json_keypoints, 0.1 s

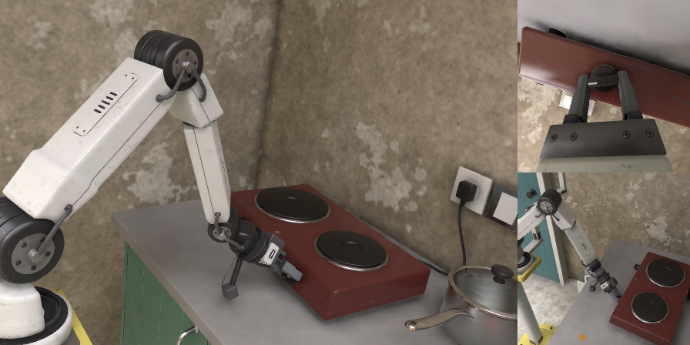R 625 38 49, 75 -26 -61, 1 92 -38, 32. Camera -20 -653 618, 57 74 -36, 81 -56 13
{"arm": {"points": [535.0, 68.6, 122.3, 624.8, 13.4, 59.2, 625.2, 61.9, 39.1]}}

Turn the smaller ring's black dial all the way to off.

{"arm": {"points": [534.1, 83.7, 111.2, 625.5, 21.7, 59.8, 623.4, 54.5, 33.7]}}
